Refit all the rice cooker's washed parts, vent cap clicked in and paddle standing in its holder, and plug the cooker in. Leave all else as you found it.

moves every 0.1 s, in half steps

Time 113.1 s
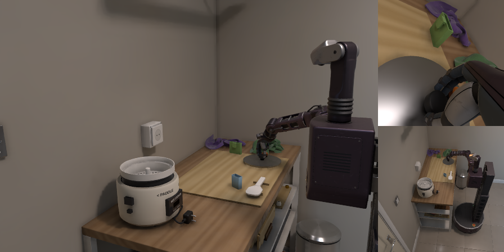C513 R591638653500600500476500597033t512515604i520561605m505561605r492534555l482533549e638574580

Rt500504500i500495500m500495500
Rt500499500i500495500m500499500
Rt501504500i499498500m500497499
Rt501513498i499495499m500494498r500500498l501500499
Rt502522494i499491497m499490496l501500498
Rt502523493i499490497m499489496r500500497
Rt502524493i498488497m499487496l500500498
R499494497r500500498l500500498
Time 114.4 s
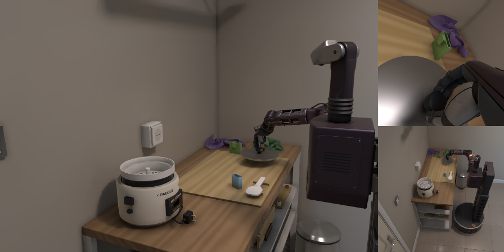C513 R584626647500600501471499596027t512518604i519557606m504558606r492534549l482534544e641572579

R432448433498484499500
R428450428500482500500t501523493r500501499l500501499
R427452426500480500500
R428454427500480500500
R427454426498480499500
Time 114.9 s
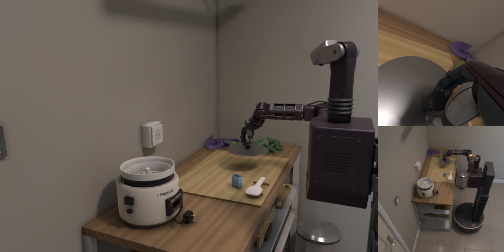C513 R565613628500600501455499589027t512518604i519557606m504558606r492534548l482535543e640571580

R427456426498478499500r500501499
R426458427500478500500
R426460427499478502500
R425460425499478502500e455468506
R426462423500478500500e451464506
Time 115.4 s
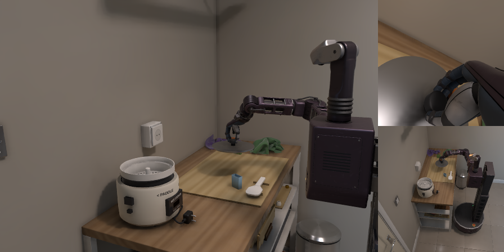C513 R545603608500600501438499578027t512518604i519557606m504558606r492535547l482535543e629566582

R426460423500478500500e443470504
R426466423500476500500e442474501
R425466425500476500500e441474499
R425466425500476500500
R426468423500476500500e434470491
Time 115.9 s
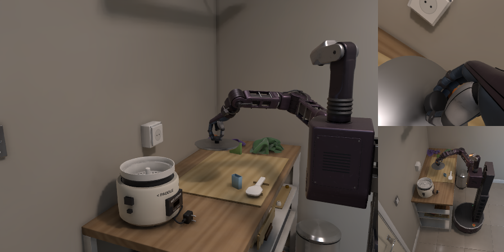C513 R527595590500600501424500565027t512518604i519557606m504558606r492535547l482535543e612558582

R424470422499476502500e432464486
R424470422499476502500e432466481
R426474423500476500500
R424476422500476500500
R424478422500476500500
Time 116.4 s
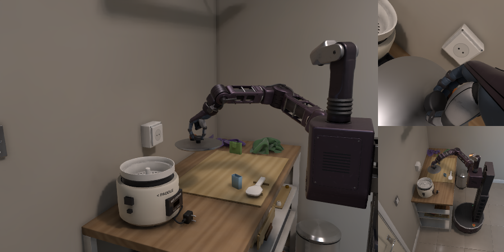C513 R504588567501600500410500544027t512518604i519557606m504558606r492535547l482535543e592551577

R425478420499476502500t500523493m501488495r499501499
R425482420501478503500
R425486420501478503500
R424490422500478500500
R423492420500478500500
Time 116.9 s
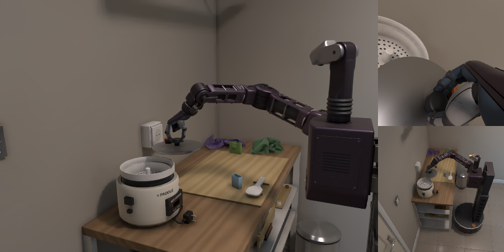C513 R483585547501600500403501524027t510518604i520557606m506559606r491536547l482535543e571549565

R421498419501478503500
R423502420501478503500t504523494m499487495
R428506424500480500500
R430506427500482500500
R444508440501486503500
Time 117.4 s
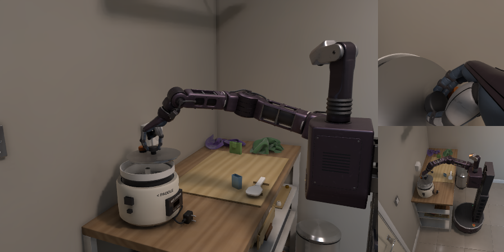C513 R463587526501600500400501505027t511518604i520557606m506559606r491536547l482535543e552552545

R459506456501490503500
R479500479
R494498493
hold
Rt504523493
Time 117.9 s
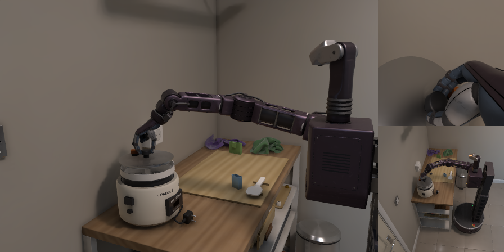C513 R458587523500600500400500502027t511518604i520557606m506559606r491536547l482535543e547554536

hold
hold
R504496497
R505496498
hold
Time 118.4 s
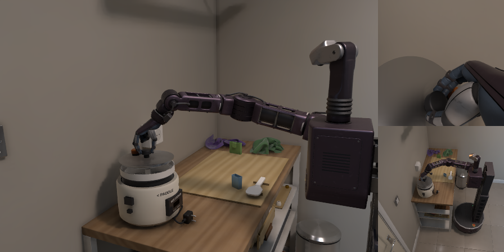C513 R459587523500600500400500502027t512518604i520557606m506559606r491536547l482535543e547554537

R504498497
hold
hold
R500508496504500502500
R499518493505500503500
R501520494
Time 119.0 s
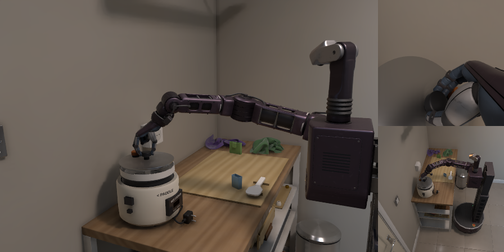C513 R458590522499600502400499502027t512518604i520557606m506559606r491536547l482535543e547555537

R502516496
R501516498
R501514498
R502508496
hold
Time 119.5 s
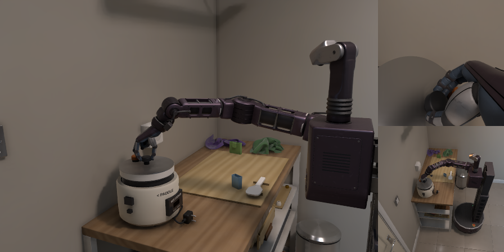C513 R458594522499600502400499502027t512518604i520557606m506559606r491536547l482535543e547557538

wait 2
R501502498t502512498i499494499m500493498
Rt500501500i500500501m500499500
Rt500498500i500502500m500502500
Rt500496500i500504500m500504500
Rt500491500i500512499m500510500r500500501l500500501
Rt501483499i500518499m500517499r501497503l500498504
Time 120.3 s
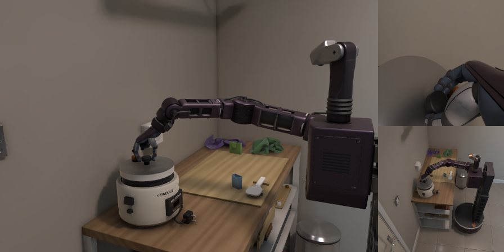C513 R458594522499600502400499502039t512512605i520563606m506564606r491536547l481535543e547557538

Rt501489499i500514499m500513499r500499504l500499503
Rt501495500r500499503l501499504
Ri500501500m500501500r500501504l501499503
hold
Rr500500503l500499502
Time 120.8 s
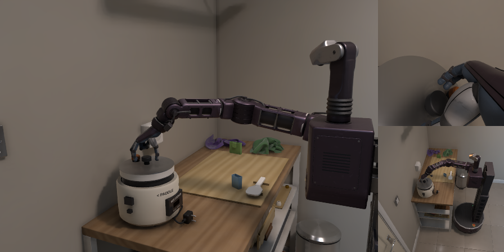C513 R458594522499600502400499502062t513502605i520577605m506577605r492535553l482533548e547557538

hold
R504486497
R507464499r500499501
R522452510500506500500
R548454525496512503500
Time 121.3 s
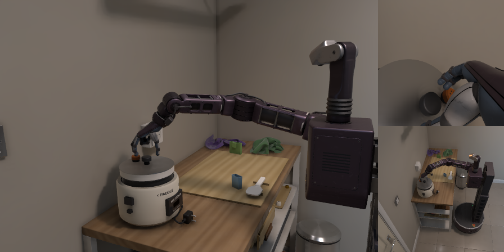C513 R460588523499600502400499504062t513502605i520576605m506577605r492534555l482532550e549553540

R573468541492518503500e563462583
R592486552489524504500e579472595
R599502553489528504500e585486591
R599516553489528504500e589498584
R597526552489528504500
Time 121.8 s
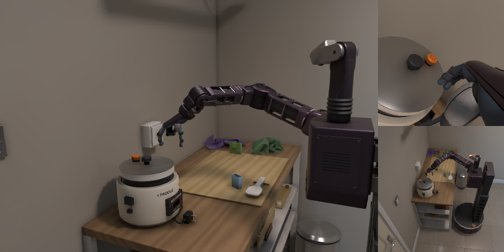C513 R483586537494600495403495526062t513502605i520576605m506577605r492533555l482532550e569548563

R596534550489530504500
R594540549489530504500
R593546551489530504500
R592550550488528503500
R591550547489528504500
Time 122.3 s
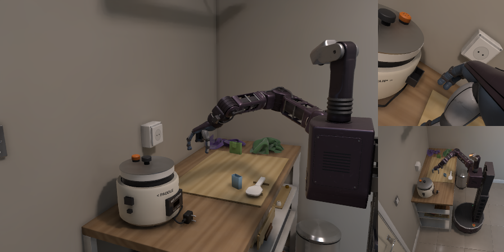C513 R508597551486598487414495551062t513502605i520576605m506577605r492533555l482532550e594555578

R587550545489528504500
R587552545489528504500
R586552547491526505500
R588552548491526505500
R587550545490524502500
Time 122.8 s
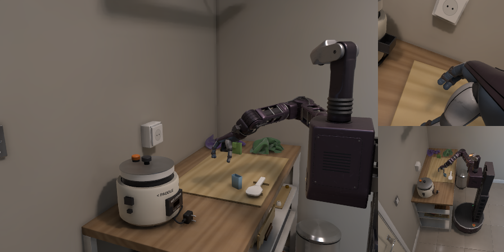C513 R531611564477596482431497572062t513502605i520576605m506577605r492533555l482532550e620566583

R585546545492522503500
R574540539494520504500
R559530530495516502500
R537518520496510500500
R514508507
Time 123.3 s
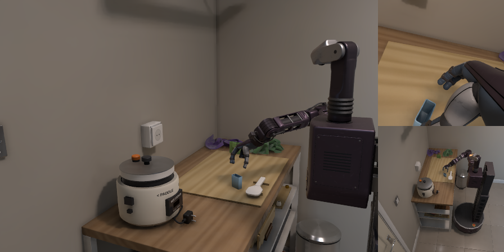C513 R549620574472594480443500582062t513502605i520576605m506577605r492533555l482532550e641572580

hold
hold
R498498499
R496510498
R490530498
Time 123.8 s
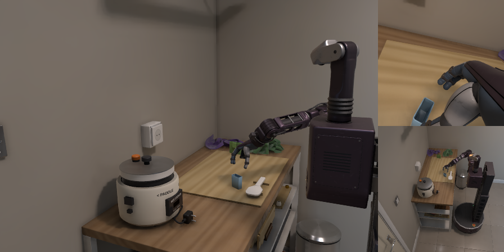C513 R549621574472594480443500582062t513502605i520576605m506577605r492533555l482532550e641572580

R486544496500502500500
R489546495
R492544494
R493542492
R494532495
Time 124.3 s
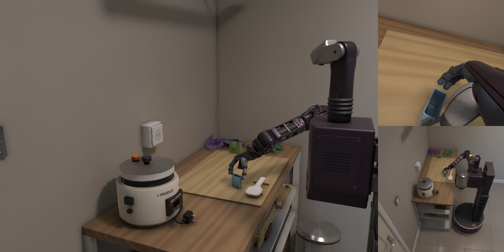C513 R547633573472594481444500583062t513502605i520576605m506577605r492533555l482532550e635574581

hold
R501502498
hold
hold
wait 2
R496500498
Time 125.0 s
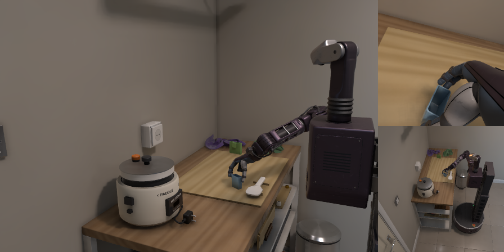C513 R546635573472594481444500583062t513502605i520576605m506577605r492533555l482532550e634574581

R496500500
hold
hold
hold
Rt500504500i500495500m500495500
hold
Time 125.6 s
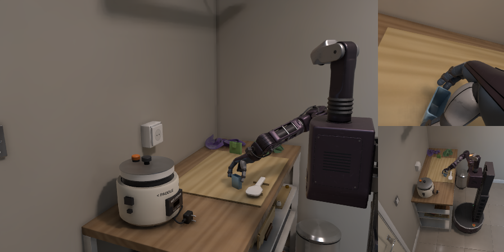C513 R546635573472594481444500583060t513503605i520575605m506575605r492533555l482532550e634574582

Rt500504500i500495500m500495500
Rt500504500i500495500m500495500
Rt500504500i500495500m500495500
Rt500504500i500495500m500495500
Rt500504500i500495500m500495500
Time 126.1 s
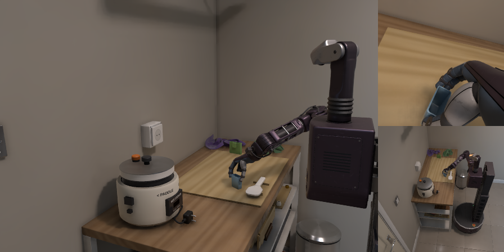C513 R546635573472594481444500583044t513509605i520566605m506566605r492533555l482532550e634574582

Rt500504500i500495500m500495500
Rt500499500i501500500m500498500
Rt500509499i500497499m500497499r500500499
Rt501518498i499493499m499493498r500500498l501501498
Rt502525495i499489498m499490497r500500497
Rt502523496i499489498l501501498
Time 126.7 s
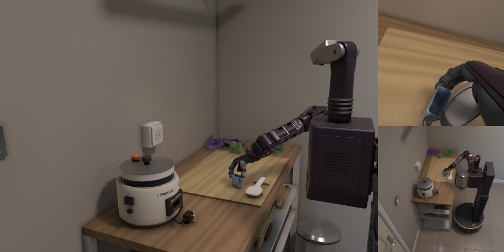C513 R546635573472594481444500583040t513511604i520564605m505564605r492534553l482533548e634574582

Rt502524495i499487497m500488496r500500498l501500498
R499490497t501523495r500500498l500500498
R499476497i499487498m500488497r500500498l500500498
R501466498
R501464498t502524495r500500498l500500498
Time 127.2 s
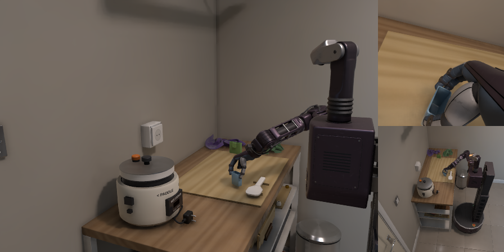C513 R546631573472594481444500583040t512511604i520564605m506564605r492533550l482533545e635573581

R501474498
R499488497
Rr500501499l500501499
hold
hold
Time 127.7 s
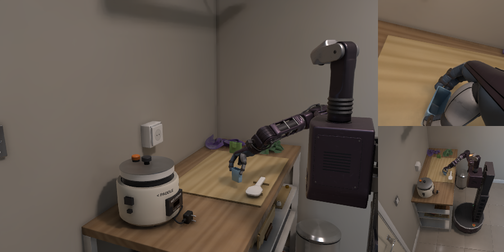C513 R546628573472594481444500583040t513511604i520564605m506564605r492534548l482534543e635573581

R499494497e499490502
R499482497r500501499l500501499e499478502
R498466499e500464500
R501454498e503454499
R501446498e503450499
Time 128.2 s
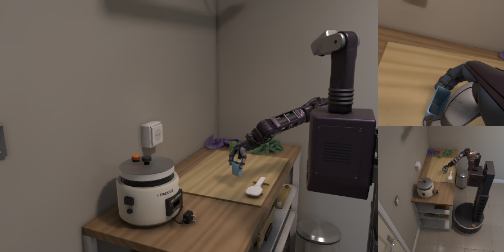C513 R546619573472594481444500583040t513511604i520564605m506564605r492535547l482535543e635566581

R499448497r499501499e503454499
R499456497e500458500
R499470497e500464500
hold
hold
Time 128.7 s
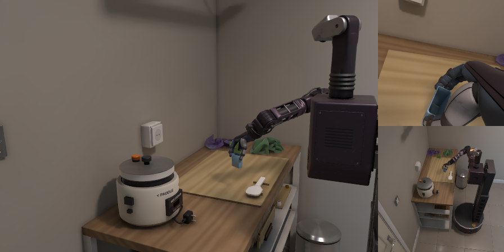C513 R546612573472594481444500583040t513511604i520564605m506564605r491536547l481535542e635556581

hold
hold
hold
B499498503
B498494511
B495488523
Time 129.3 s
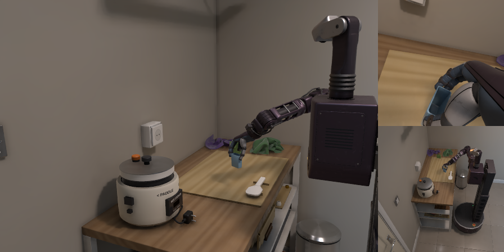C513 R545611572472594480443500582040t513511604i520564605m506564605r491536547l481535542e635556582

B493482535
R502500501 B491477545
B490472553
Rt503524495i498488498 B488467561
B487464568
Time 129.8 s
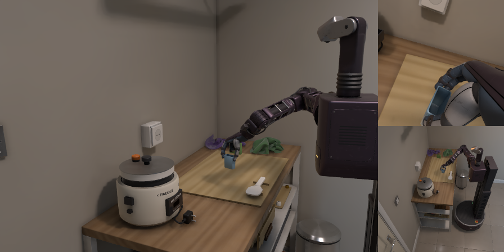C513 R537611569476594476429500571040t513511604i520564605m506564605r491536547l481535542e623556594

B487461574
B487459577
B486459577
B486459578
B486460575
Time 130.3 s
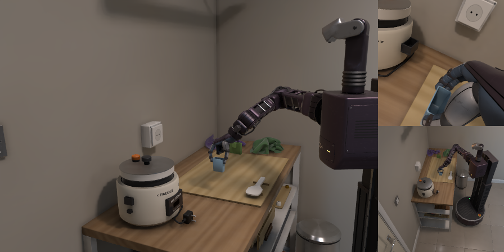C513 R525611560484594470412500548040t514511605i519564605m505564605r491536547l481535542e600556609

B487462573
B488465567
B489468560
B490473551
B491478543
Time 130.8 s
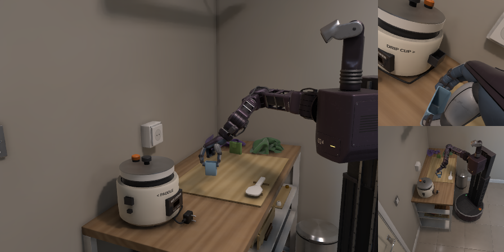C513 R517612550492594467403500525040t514511605i519564605m505564605r491536547l481535542e578556615

B493483532
B496489521
Rt500524495 B499495509
hold
hold
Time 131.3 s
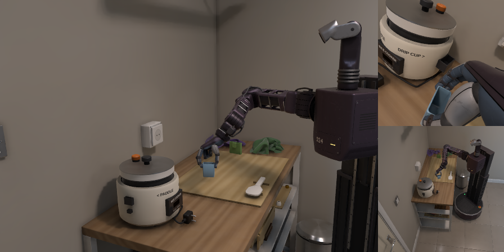C513 R515611547494594466402500518040t513511604i519564605m505564605r491536547l481535542e571556616

hold
hold
R477498502500504500500
R453496502500508500500
R428496503500512500500
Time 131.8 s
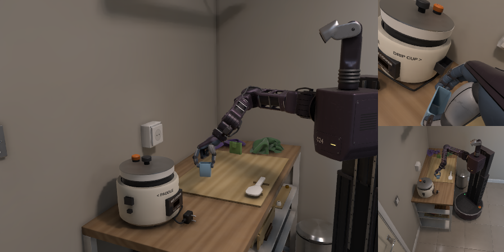C513 R510611548493594466402500521040t512511604i519564605m505564605r491536547l481535542e569555615

R412496505500516500500
R404494508499520502500
R402494507499522502500
R402494507500520500500
R409494506502518501500e454490452
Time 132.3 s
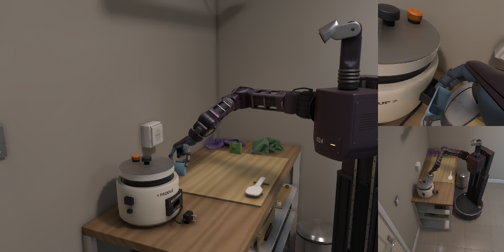C513 R484610550488594467407501537040t512511604i519564605m505564605r491536547l481535542e556554604

R427494505501514503500e464488459
R449494505501510503500e476494471
R474496503
hold
hold
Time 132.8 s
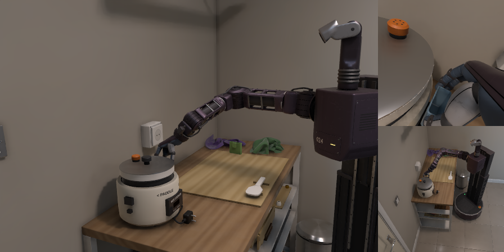C513 R471609551485594469410500544040t512511604i519564605m505564605r491536547l481535542e550553597

R504498497
hold
hold
hold
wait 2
R506500501495502506500
